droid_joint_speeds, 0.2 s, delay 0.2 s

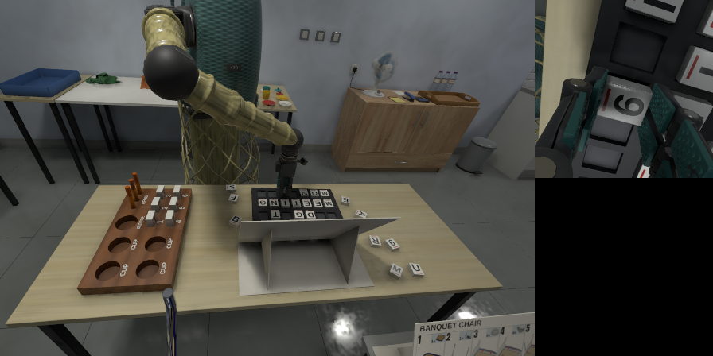R joints 89 9 55 110 -105 -58 -143, 509 123 53, 0 0 -100, 94 -35 0, 41. Torso joints 830. Base. Camera 1205 -333 705, -71 38 -59, 41 91 9

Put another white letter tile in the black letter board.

[-0.02, -0.01, -0.03, -0.03, -0.03, 0.03, 0.00, 0.72, 0.000, 0.000, 0.000, 0.00]
